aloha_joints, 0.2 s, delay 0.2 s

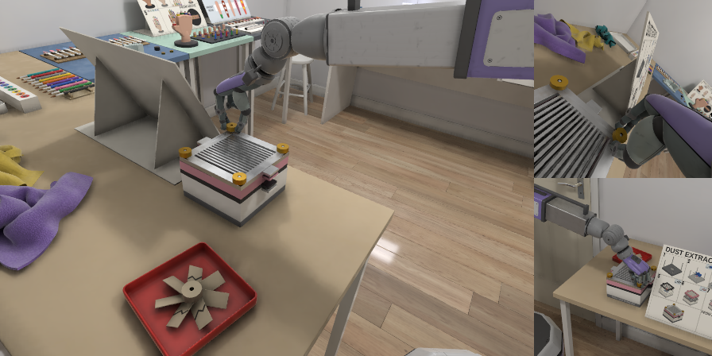R joints 4 80 166 3 -43 -4, 797 -25 878, 0 0 -100, 100 -1 0, 19, tips 15 29 122, 24 62 123, 6 64 123, -9 31 78, -18 32 70. Torso joints 695. Base. Camera 391 517 1216, 40 -71 -58, -85 -52 5
[0.063, 1.390, 0.166, 0.050, -0.743, -0.078, 0.20, 0.015, 0.029, 0.122, 0.024, 0.062, 0.123, 0.006, 0.064, 0.123, -0.009, 0.031, 0.078, -0.018, 0.032, 0.070, 0.695, 0.000, 0.000, 0.000]

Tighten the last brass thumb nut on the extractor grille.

[0.033, 1.391, 0.165, -0.130, -0.762, 0.217, 0.03, 0.016, 0.045, 0.117, 0.023, 0.053, 0.121, 0.006, 0.056, 0.120, -0.009, 0.029, 0.071, -0.015, 0.031, 0.062, 0.695, 0.000, 0.000, 0.000]
